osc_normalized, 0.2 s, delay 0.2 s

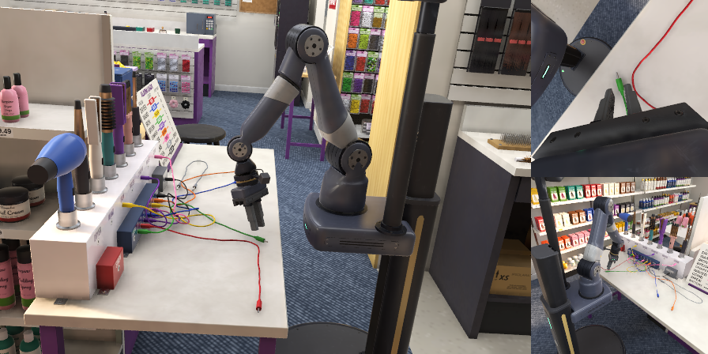R 325 162 49, -29 19 -94, 56 83 0, 22. Base. Camera 350 1421 661, -3 -94 -35, -100 0 7

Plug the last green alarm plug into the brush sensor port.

[-0.003, 0.001, -0.059, 0.000, 0.000, 0.000, 0.61, 0.000, 0.000, 0.000]
